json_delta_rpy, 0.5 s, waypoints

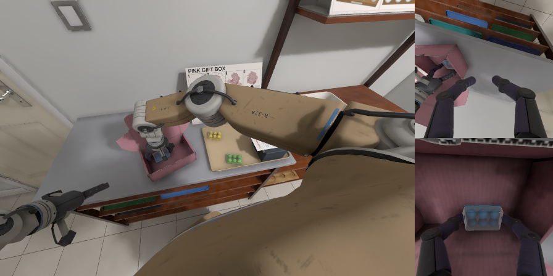R 494 -32 28, 21 5 -98, 1 100 5, 69, tips 0 -45 146, 0 41 147. L 387 189 147, 50 -28 -82, 14 96 -24, 30, tips 0 23 146, 0 -23 147. Base. Head -32 52. Camera 83 -37 600, 53 -33 -79, -52 -85 0

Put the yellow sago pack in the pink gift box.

{"right": {"position": {"x": -0.3, "y": -0.7, "z": 1.6}, "rotation": {"roll": 5.8, "pitch": -0.1, "yaw": -0.1}, "grip": 0.59, "thumb": {"thumb_x": 0.0, "thumb_y": -0.8, "thumb_z": -0.1}, "index": {"index_x": 0.0, "index_y": 4.5, "index_z": -0.1}}, "left": {"position": {"x": 0.0, "y": 0.5, "z": -0.2}, "thumb": {"thumb_x": 0.0, "thumb_y": -0.4, "thumb_z": -0.1}, "index": {"index_x": 0.0, "index_y": -0.1, "index_z": -0.1}}, "head": {"pan": 0.1, "tilt": 0.0}}
